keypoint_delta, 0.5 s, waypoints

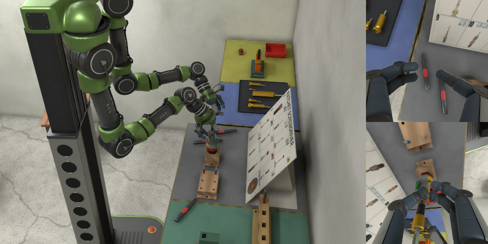R 90 1205 1423, 14 98 13, -95 10 30, 3, tips 0 -7 146, 12 17 146, -12 9 146. L 168 1239 1635, 58 82 -2, -4 0 -100, 32, tips 0 25 130, 12 -24 131, -12 -24 131. Base. Camera 2223, -1 62 78, 100 2 0

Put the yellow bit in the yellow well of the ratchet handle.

R501508501496500501504499498t500504499i500500500m500494497 L500500500500500496501500505t500499500i500500500m500500500 B500500500
